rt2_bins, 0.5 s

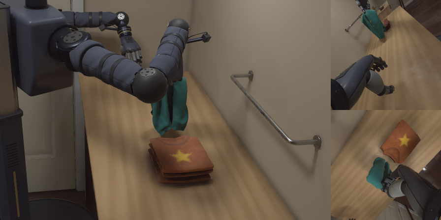R 394 -315 254, 37 70 -61, -29 -54 -79, 0, tips 12 37 125, 22 49 125, 6 51 125, -13 47 121, -27 49 110. L 544 128 109, -2 -9 -100, 23 97 -9, 60, tips 15 -9 124, 21 -84 125, 4 -84 125, -12 -85 122, -28 -87 109. Camera -617 -1355 864, 62 64 -46, 75 -66 7

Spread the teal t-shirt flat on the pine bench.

0 128 128 128 128 128 128 255 128 128 128 128 128 128 128 128 128 128 128 128 128 128 128 128 128 128 128 128 128 97 128 128 128 128 128 128 128 128 128 128 128 128 128 128 128
